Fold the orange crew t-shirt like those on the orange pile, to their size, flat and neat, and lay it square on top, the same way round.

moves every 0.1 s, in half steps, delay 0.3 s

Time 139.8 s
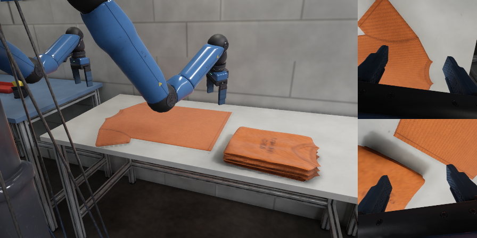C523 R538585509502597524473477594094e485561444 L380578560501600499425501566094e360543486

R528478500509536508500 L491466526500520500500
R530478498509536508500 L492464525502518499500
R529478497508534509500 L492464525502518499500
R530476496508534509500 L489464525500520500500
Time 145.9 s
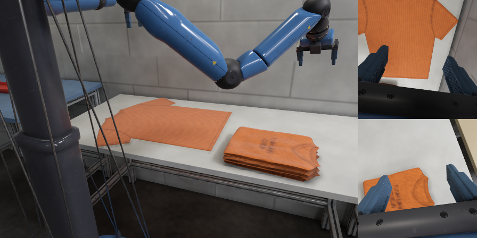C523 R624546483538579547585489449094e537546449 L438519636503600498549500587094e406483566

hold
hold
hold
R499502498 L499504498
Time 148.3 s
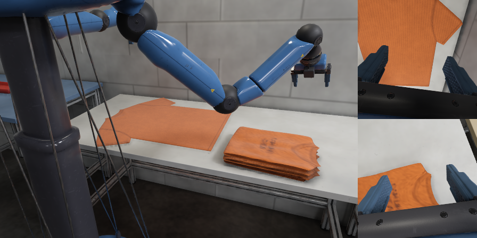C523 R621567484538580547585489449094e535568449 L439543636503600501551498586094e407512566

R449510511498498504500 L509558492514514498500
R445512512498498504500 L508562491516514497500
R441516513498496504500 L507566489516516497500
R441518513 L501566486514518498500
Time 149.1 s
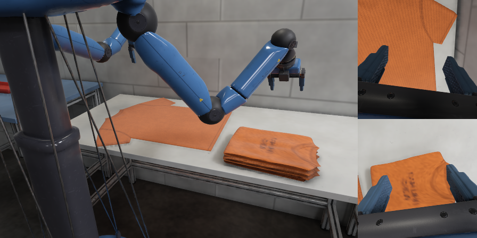C523 R599572489534582546587491452094e521579451 L442568632508598520568480570094e405548555

R443524513498498504500 L487560451511524504500
R445524512498496504495 L485556448511524504495
R448526512498496504500 L484552443512524505500
R448528512498496504490 L484552440512526505490
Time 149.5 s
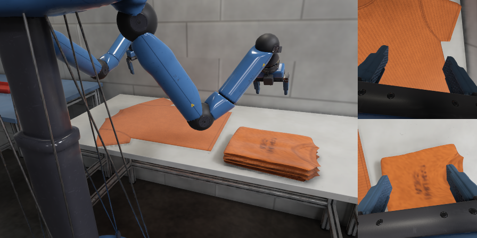C523 R586577492531583546588493454094e511585452 L440582624510595528581475554094e401565543

R448528512 L484548440513526503500
R448528512500498503492 L482544442511524504485
R451528513498496504500 L481540443508520506500
R452530511498496504495 L480536441505518509495
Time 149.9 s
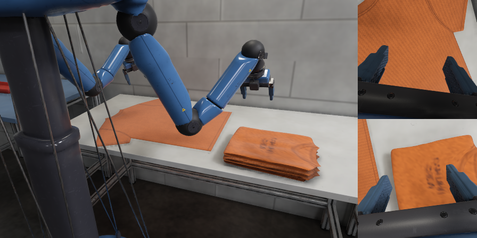C523 R574583495527585545590494457084e501589451 L437594611513593535590474535092e394580527

R452532511498498504500 L478534440505518512500
R453532513498498504495 L477532438505518512496
R453530513498496504500 L474530435505518512500
R455532512498496504496 L473528434505518512495
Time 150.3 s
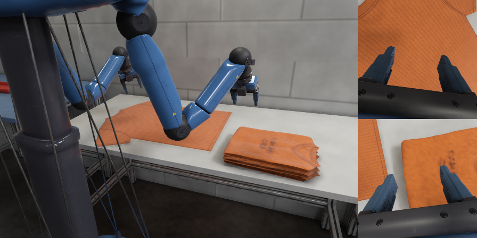C523 R563590498524586545591496459074e491592450 L432603598514591538596478518074e388588513

R456532510 L470526434505518512500
R458532512500498503495 L470526434505518512495
R458534512498496504500 L470528434503518513500
R461534512498496504495 L470528434503518513495
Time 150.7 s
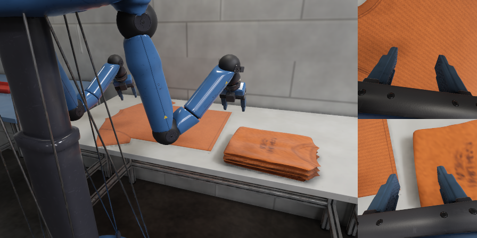C523 R553597501521587544592498461065e482594447 L427609583511591541599486503065e380593498

R461536512 L473528434503518510500
R462536511498498501500 L473528434503516510500
R462538511498498501500 L473528434502514506500
R463542512498498501500 L473530434500512503500
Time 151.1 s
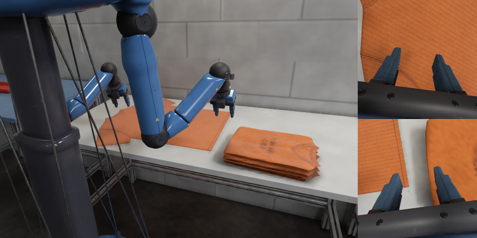C523 R544605503518588543593500463055e473595443 L420615568509590542599496489055e371595483

R465546511498496501500 L474532435498510501500
R468548509497496500500 L476532437500508500500
R471548509497498500500 L477530438500508500500
R472544510498498501500 L475528442498508501500
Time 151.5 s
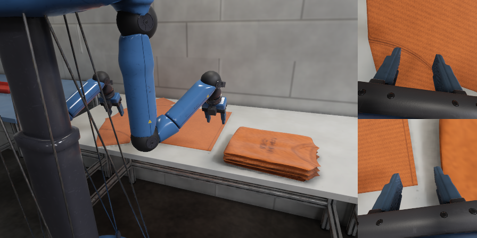C523 R535614506516589542593500464055e466595438 L414622554509590542598500479055e359593469

R474542509498498501500 L478526448497508500500
R478538508498498501500 L483522454499506498500
R482534507 L485520460500506500500
R487528506 L486518465498506501500
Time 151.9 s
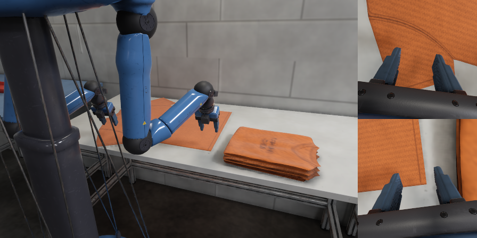C523 R529625508515590541594500466055e461594434 L409629540511590541596500473055e347588458

R488524505498498501500 L488514471
R491518502 L492510478500502500500
R496510501 L495506488500502500500
hold
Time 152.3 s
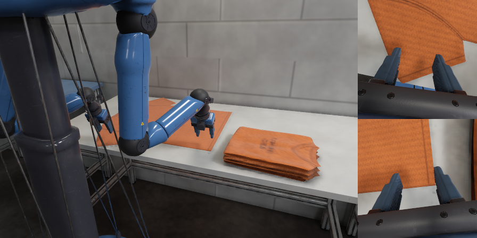C523 R525632509514590540594500467055e460594432 L406633532513591540595500469055e338584454

hold
hold
R500510500 L500510500
R500522500 L500522497
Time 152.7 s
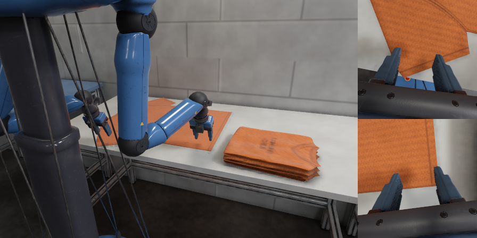C523 R524634510514591540595500468055e460594431 L405634529514591540595500468055e337583453

R498528501 L500528497
R500528500 L500530500
R500526500 L500526500
R500524500 L500522500
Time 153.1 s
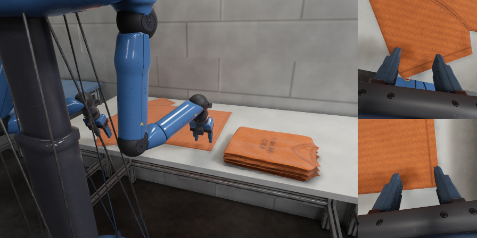C523 R524638510513591540595500468055e459594431 L405638529513591540595500468055e336583453

R500518500 L500518500
R500512500 L500514500
R500508500 L500510500
R500506500 L503506500
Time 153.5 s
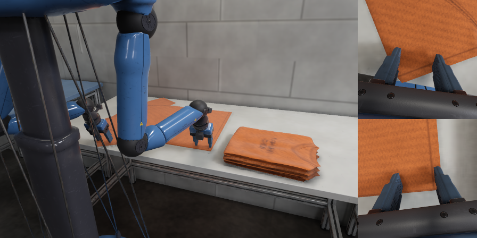C523 R524643510514591540595500468055e459594431 L405643529513591540595500468055e337584453

R500506500 L500504500
R500506500 L500506500
hold
hold
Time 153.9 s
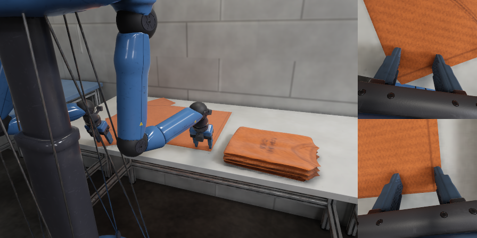C523 R524645510514591540595500468055e459594431 L405645529514590540595500468055e337584454

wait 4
R497506500500500500493 L500506500498500501494
R494504502500500500490 L500504500498500501490
R491504502498500501490 L500504500500500500490
R493504501498500501490 L500504500500500500490
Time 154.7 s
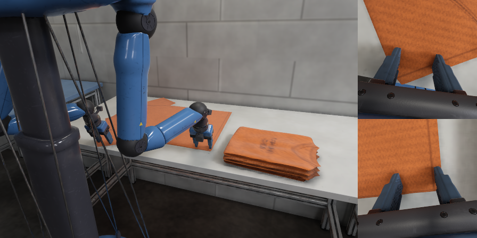C523 R524645510514590540595500468055e459594430 L405645529514591540595500468055e337584454

R494504502498500501490 L497504500498500501490
R493504504500500500490 L497504500498502501490
R493504504500500500490 L500504500500500500493
R493504501498500501490 L500504500500500500490
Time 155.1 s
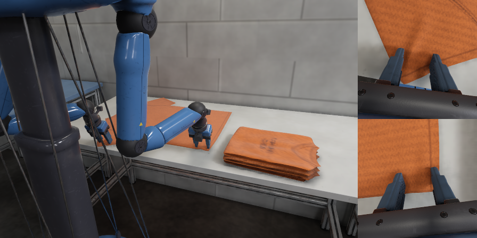C523 R523645510514591540595500468041e459594430 L405645529514591540595500468037e337584454

R493504501
R493504501500500500492 L499504498498500501492
R491504502
R493504504500500503494 L498504501498500501494
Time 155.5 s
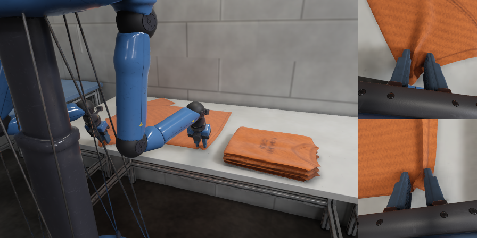C523 R521645511514591540595499467025e459594429 L405645529514590540594500467026e337584453

R494504502
R494504502500500500494 L500504500500500500494
R491504502500500500494 L499504498500500500494
R491504502
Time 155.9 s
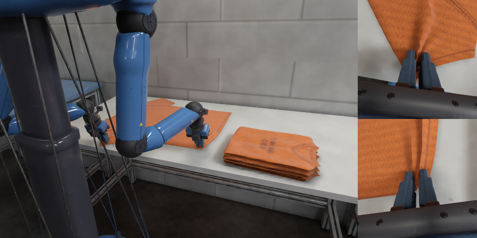C523 R520645511514590540595500467012e458594429 L405645529514591540594500467012e337584453

R494504502
hold
L499504498498500501490
hold
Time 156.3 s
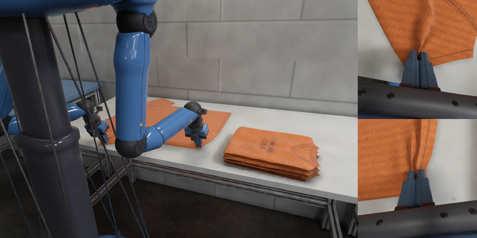C523 R519644512514590540595500467004e458593428 L405645529514590540594500467005e337584453

hold
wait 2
R500498500498500501500 L498492501
R500490500 L498480501
R501484502 L501468502
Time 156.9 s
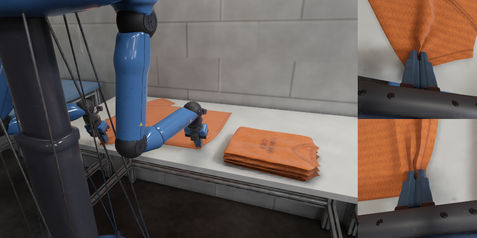C523 R519644512514590540595500467004e458593428 L405645529514591540594500467005e337584453

R501482502498500501500 L503464503
R503480503 L504458507
R504476505497500500500 L505450512
R504476505 L506448516
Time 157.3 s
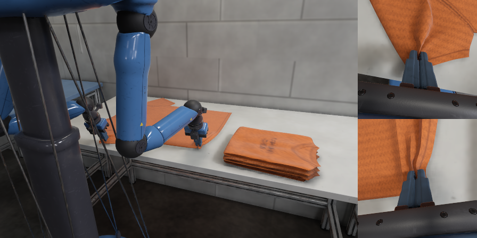C523 R519642512514591540595500467004e459594429 L405639530514591540594500467005e337584453

R505478506498500501500 L508450519498500501500
R506478510498500501500 L509450524
R507478512 L511452525
R507478512497500500500 L512456529
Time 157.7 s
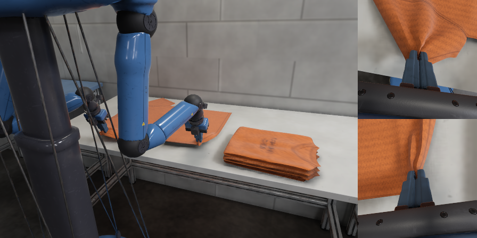C523 R520637513513591538595500467004e461594431 L406629532514591539594500467005e342586455

R507478515497500500500 L514456535
R507482515498500501500 L515458537
R508482516498500501500 L517462538
R510484518 L518466543498500501500
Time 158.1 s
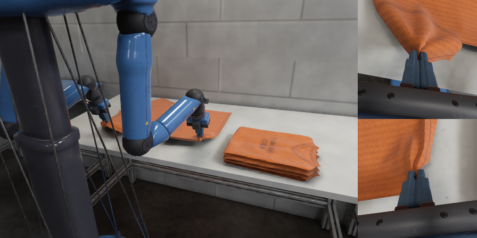C523 R521632516513592537595500467004e464595434 L409618539514591539594500467005e351590461

R510486518498500501500 L517468546
R510488518 L520470549
R510488521497500500500 L521474550
R510490521496500501500 L521478550
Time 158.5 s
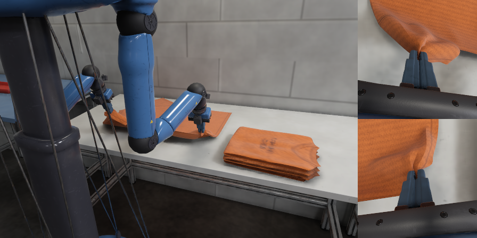C523 R523628519512593536594500467004e468595439 L413610548513591538594500467005e362594472

R511490522 L521482550
R511492522 L521486553
R511496522498500501500 L522490554500500500500
R512496524 L522492554
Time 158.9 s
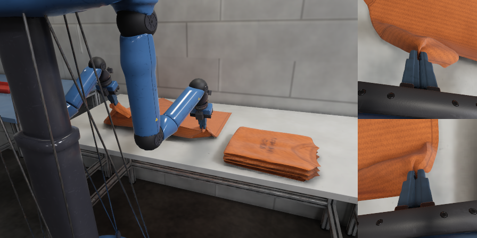C523 R525626524512593534594500467004e472595445 L417604559513592538594500467005e372595484

R511498522497500500500 L522496554
R511500522 L522502554500500500500
R509504524 L522506554
R509504524498500501500 L522508554
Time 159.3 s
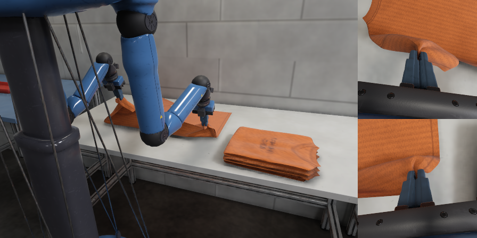C523 R528625529511594533594500467004e476595450 L422602571513592538594500467005e379594496

R510506521 L521512553500500500500
R510508521497500500500 L521516550
R508510522 L521520550
R507510520498500501500 L520524549
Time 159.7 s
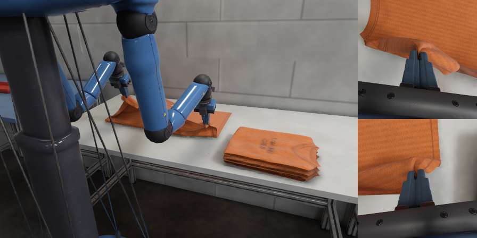C523 R530626535511594531594500467004e479594455 L427604584513592537594500467005e384591505

R507510518 L518524543500500500500
R507510515 L514524535
R505510512497500500500 L512522529
R505508509 L508518522
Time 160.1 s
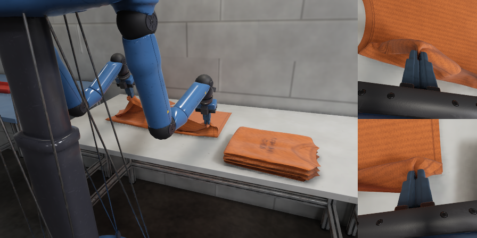C523 R532628539510595529594500467004e482593459 L432609595513592537594500467005e387589512

R504506507 L506512516
L502506509
R500500500
hold
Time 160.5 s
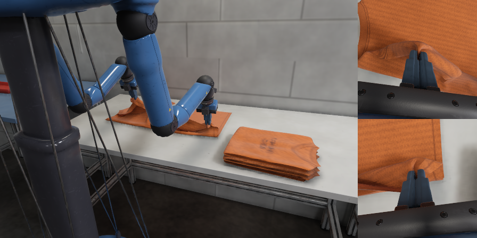C523 R533631542510595528594500467004e483592461 L434614601513592537594500467005e389587515

hold
hold
L500500500
hold
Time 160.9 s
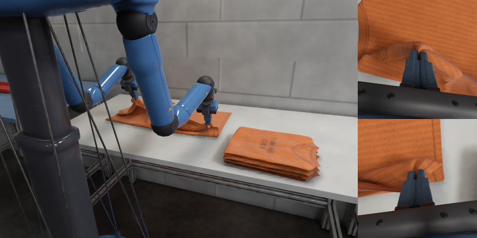C523 R533631542510595528594500467004e483592461 L434615602513592537594500467005e389587515

R499498496 L498494494
R498496491 L496488485
R494494487498500501500 L491482476497498500500
R493492482 L488478471
R493490482497500500500 L486476468
R493492482496500501500 L485478466
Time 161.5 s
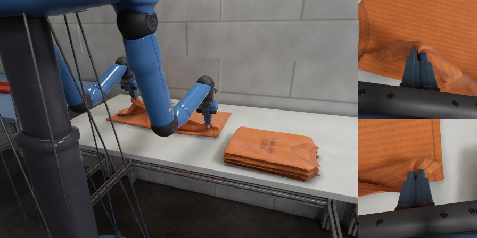C523 R533631541510595528594500467004e483592460 L434613600513592537595500467005e388588513

R492492481 L485478463498498501500
R493494480498500501500 L485480463
R493494480497500500500 L485484463
R492494481496500501500 L485486463
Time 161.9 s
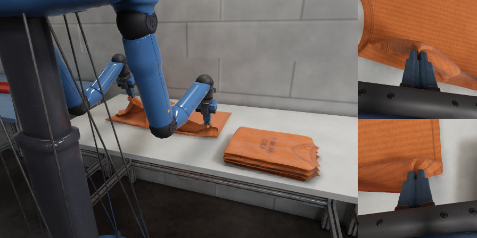C523 R531629537509596526594500467004e481593458 L430608592512592536595500468005e386590509

R492496481 L485486463500498500500
R492498481497500503500 L483486462
R492496481496500501500 L485488460
R493496480496500501500 L485490460
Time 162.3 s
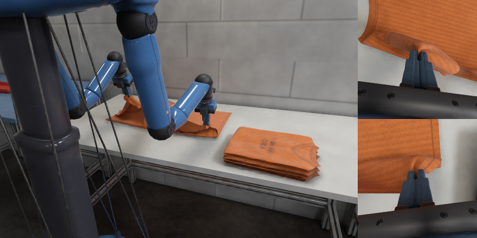C523 R529627533509597524594500467004e480594456 L427604584512593536595500469005e384592504

R493498480 L483492462498498501500
R493498482496500501500 L485492463
R493500485 L487494469
R495500488 L489498478
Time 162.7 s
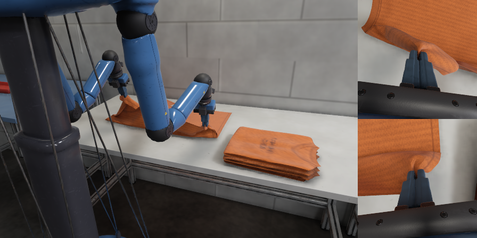C523 R528627528508597522594500467004e479594453 L424602575512593536595500470005e381593498

L494498490
hold
hold
hold
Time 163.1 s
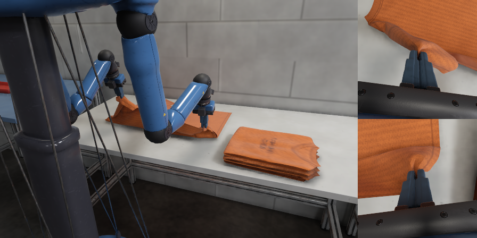C523 R526627525507598520594500467004e478594452 L421601569511593535596500470005e379594495

hold
hold
hold
hold
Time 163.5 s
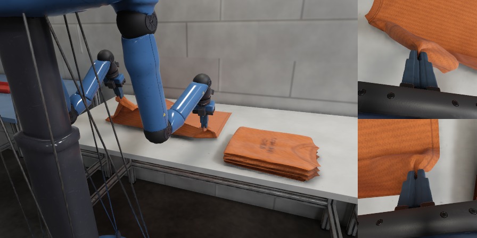C523 R527627525507598520594500467004e478594452 L421601569511593535596500470005e379594495

hold
R501500502498500501500 L502504506
R502502506 L506510510
R505504509496500501500 L507516515497498500500
R505506512 L507518520496498501500
R506508513494500502500 L509522526496500501500
R506510513494500502500 L512526529496500501500
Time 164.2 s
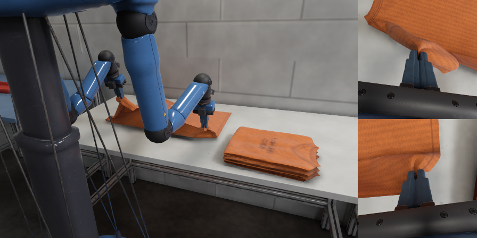C523 R527627526507598519594500467004e479594454 L422603570511593535596500471005e379594496

R506510513494500502500 L513528531496500501500
R506510513494500502500 L513528531496500501500
R506508513494500502500 L513528531496498501500
R505508512493500501500 L513528531496498501500
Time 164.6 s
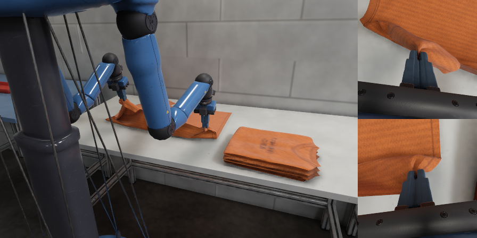C523 R528629529505599514594500467004e482593458 L424608577510595531596500471005e382593501

R505510509493500501500 L513528531
R505510509494500502500 L513528531497500503500
R504510507494500502500 L512528529494500502500
R503510503494500502500 L512528529496498501500
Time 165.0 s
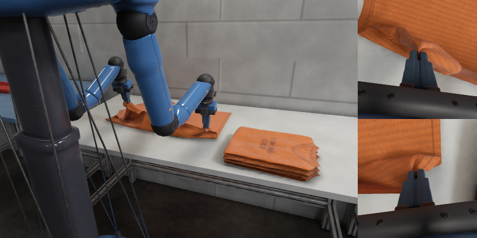C523 R529632532504600509594500467004e484592463 L427615584509596528596500472005e384591506

R503508503494500502500 L513528531496498501500
R503508500494498502500 L511528532496498501500
R502510499491498502500 L511528532496498501500
R502510499491500502500 L512528529496498501500
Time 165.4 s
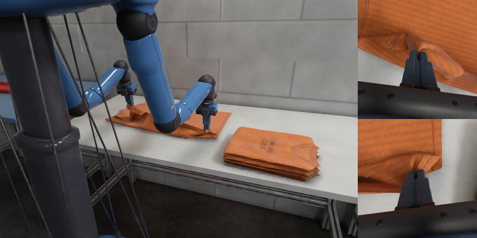C523 R530634533502600504594500467004e486590466 L430622591507597524596500473005e387589512

R502510499493500504500 L512528529496498501500
R502510499493500504500 L513528531496498501500
R502510499493500501500 L513528531496498501500
R502510499493500501500 L512528529494500502500
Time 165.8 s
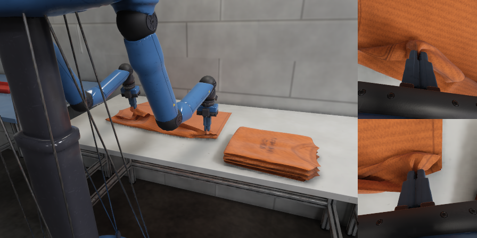C523 R531636533500600498595500468004e488589469 L433628598506598520597500474005e391585518

R500510497493500504500 L512528529494500502500
R500508497493500504500 L512526529496498501500
R502508499494500502500 L509522526497498500500
R500506500496500501500 L508520522497498500500
